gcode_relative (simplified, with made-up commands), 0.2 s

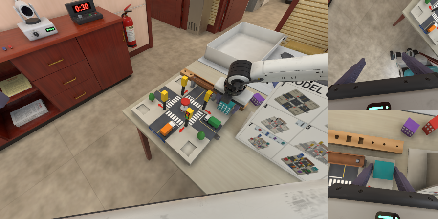R 500 -348 849, 23 -29 -93, -79 -61 0, 70. L 341 334 1163, 0 0 -100, 0 -100 0, 128. Base. Camera 144 -9 1345, 60 -8 -80, -13 -99 0

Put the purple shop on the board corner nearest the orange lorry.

T1 G91 G1 X-0.1 Y0.0 Z10.8 A0.0 B0.5 C0.0 S69.6
